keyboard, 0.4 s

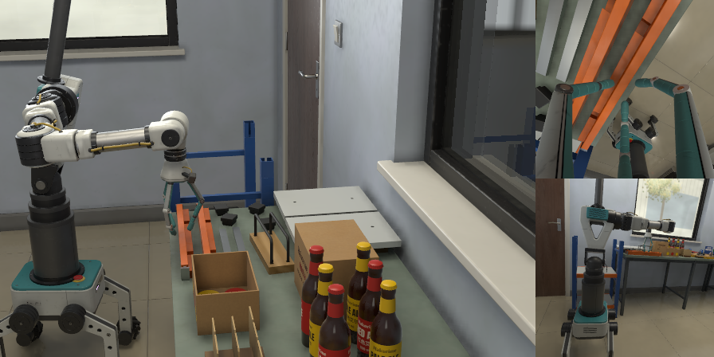R -255 807 1844, 0 100 0, -99 0 -14, 44, tips 0 -28 200, 25 14 200, -25 14 199. Base. Camera 1620, 0 34 94, 100 1 0

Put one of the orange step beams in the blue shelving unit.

> f9
